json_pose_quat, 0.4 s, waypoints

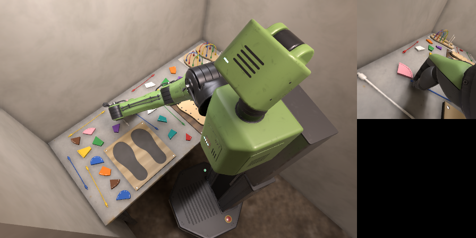R 296 -535 17, 7 -20 -98, -85 -53 5, 0, tips 15 39 125, 16 56 126, 7 44 69, -10 41 62. Base. Camera 311 186 1105, -20 -45 -87, -92 38 1
{"arm": {"position": [0.296, -0.535, 0.017], "rotation": [0.071, 0.871, -0.480, 0.078], "gripper": 0.000, "thumb": [0.015, 0.039, 0.125], "index": [0.016, 0.056, 0.126], "middle": [0.007, 0.044, 0.069], "ring": [-0.010, 0.041, 0.062]}, "base": [0.000, 0.000, 0.000]}

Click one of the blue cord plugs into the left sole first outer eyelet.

{"arm": {"position": [0.295, -0.535, 0.032], "rotation": [0.081, 0.870, -0.479, 0.079], "thumb": [0.015, 0.044, 0.124], "index": [0.017, 0.052, 0.125], "middle": [0.007, 0.043, 0.069]}}
